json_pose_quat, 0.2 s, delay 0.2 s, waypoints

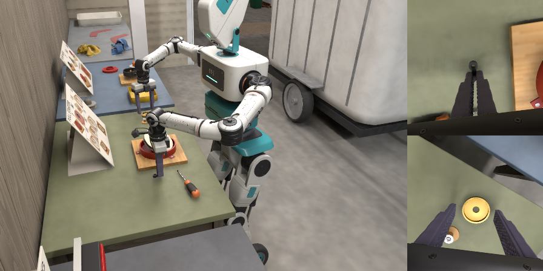R 343 -412 897, 1 0 -100, -98 -18 -1, 72. L 488 180 890, 0 0 -100, -18 -98 0, 7. Base. Camera 873 1316 1745, -40 -77 -50, -89 46 0
{"right": {"position": [0.343, -0.412, 0.897], "rotation": [0.002, -0.769, 0.640, -0.002], "gripper": 0.072}, "left": {"position": [0.488, 0.180, 0.890], "rotation": [0.002, 0.996, -0.089, 0.001], "gripper": 0.007}, "base": [0.000, 0.000, 0.000]}

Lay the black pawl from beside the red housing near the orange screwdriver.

{"right": {"position": [0.345, -0.395, 0.945], "rotation": [-0.017, -0.806, 0.592, -0.001], "gripper": 0.112}, "left": {"position": [0.488, 0.181, 0.880], "rotation": [0.001, 0.996, -0.090, -0.003], "gripper": 0.000}}
